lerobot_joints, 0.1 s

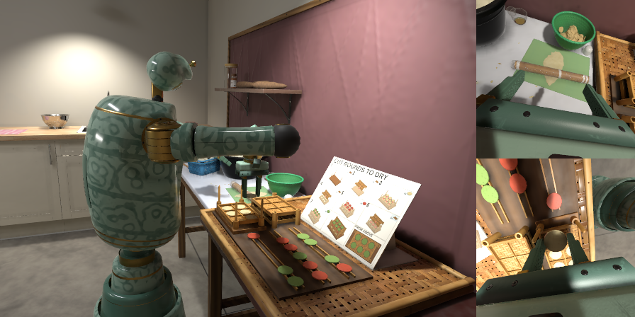R joints 103 28 -98 117 -121 101 147, 404 -83 189, -1 -2 -100, -100 0 0, 42. L joints 39 98 -52 136 39 -50 -90, 461 402 203, 77 4 -64, 5 -100 -1, 110. Torso joints 289. Base. Camera -45 -1102 563, 35 91 -21, 93 -35 3
{"right_j1.pos": 103.2, "right_j2.pos": 28.3, "right_j3.pos": -98.1, "right_j4.pos": 116.7, "right_j5.pos": -120.8, "right_j6.pos": 101.0, "right_j7.pos": 146.9, "right_grip.pos": 38, "left_j1.pos": 38.8, "left_j2.pos": 97.7, "left_j3.pos": -52.2, "left_j4.pos": 135.6, "left_j5.pos": 38.7, "left_j6.pos": -50.5, "left_j7.pos": -90.2, "left_grip.pos": 100, "t1.pos": 289.0, "forward.pos": 0.0, "left.pos": 0.0, "turn_left.pos": 0.0}

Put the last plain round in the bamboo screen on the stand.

{"right_j1.pos": 99.7, "right_j2.pos": 22.1, "right_j3.pos": -97.8, "right_j4.pos": 117.7, "right_j5.pos": -123.9, "right_j6.pos": 100.8, "right_j7.pos": 154.6, "right_grip.pos": 38, "left_j1.pos": 38.8, "left_j2.pos": 97.5, "left_j3.pos": -52.1, "left_j4.pos": 135.5, "left_j5.pos": 38.8, "left_j6.pos": -50.6, "left_j7.pos": -90.3, "left_grip.pos": 100, "t1.pos": 289.5, "forward.pos": 0.1, "left.pos": -0.2, "turn_left.pos": 0.0}
